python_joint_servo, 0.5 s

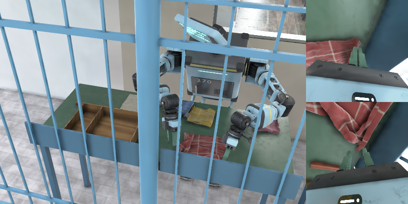R joints 118 26 -77 78 75 -79 -83, 675 -122 74, 35 17 -92, 65 66 37, 32. L joints 115 29 -78 77 72 -70 135, 699 139 49, 43 -22 -88, 90 0 44, 2. Torso joints 340. Base. Camera 1865 113 1170, -79 -22 -58, -27 96 0
right.servo_j([2.053, 0.459, -1.350, 1.358, 1.301, -1.376, -1.451])
right.gripper.move(0.032)
left.servo_j([1.999, 0.506, -1.365, 1.346, 1.251, -1.214, 2.360])
left.gripper.move(0.002)
torso.move(0.340)
base.move(0.000, 0.000, 0.000)

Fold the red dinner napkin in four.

right.servo_j([2.092, 0.446, -1.376, 1.347, 1.347, -1.429, -1.494])
left.servo_j([1.998, 0.506, -1.365, 1.345, 1.250, -1.213, 2.360])
left.gripper.move(0.000)
